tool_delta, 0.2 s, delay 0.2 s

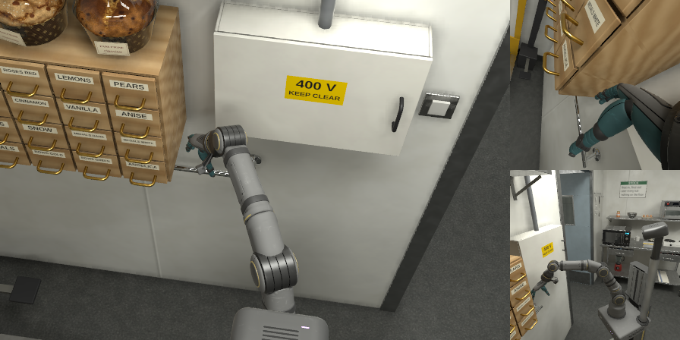R -87 1401 1014, 0 100 0, -61 0 79, 81, tips 13 -10 103, 18 89 104, 3 90 105. Camera 2549, 3 82 58, 100 -4 0

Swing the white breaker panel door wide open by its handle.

R466465477501498486476t500517501i500483501m500483500
